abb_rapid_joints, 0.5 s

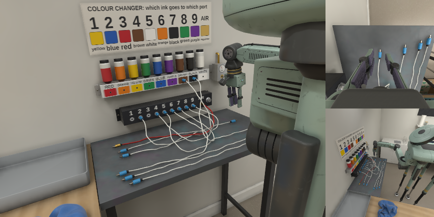R joints 79 104 -82 93 97 -99 105, 678 -305 102, 0 -13 -99, -100 0 0, 30. Torso joints 583. Base. Camera -10 360 416, 88 -35 -33, -40 -91 -8
MoveAbsJ [79.0,104.2,-82.4,92.7,97.3,-98.8,104.6], vmax, fine, tool0;
g_MoveTo 29.8;
Set_torso [583.1];
Set_base [0.0,0.0,0.0];

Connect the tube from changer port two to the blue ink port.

MoveAbsJ [78.4,101.3,-85.2,98.5,95.2,-95.8,113.2], vmax, fine, tool0;
